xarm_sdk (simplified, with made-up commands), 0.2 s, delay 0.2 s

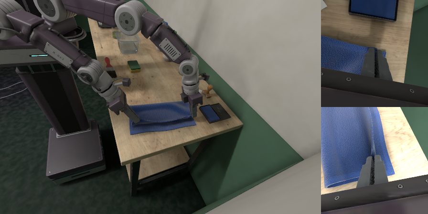R 398 394 46, 30 53 -80, 95 -17 25, 4. L 441 672 44, 22 29 -93, 97 -13 19, 4. Camera 781 271 574, -58 36 -73, 37 92 15
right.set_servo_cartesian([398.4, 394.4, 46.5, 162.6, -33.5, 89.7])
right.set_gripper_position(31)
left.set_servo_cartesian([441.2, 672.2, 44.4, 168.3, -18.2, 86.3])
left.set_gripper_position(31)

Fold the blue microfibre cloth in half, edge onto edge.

right.set_servo_cartesian([404.3, 393.7, 35.9, 161.1, -34.9, 90.2])
right.set_gripper_position(49)
left.set_servo_cartesian([446.2, 672.0, 34.7, 167.1, -19.2, 86.3])
left.set_gripper_position(15)
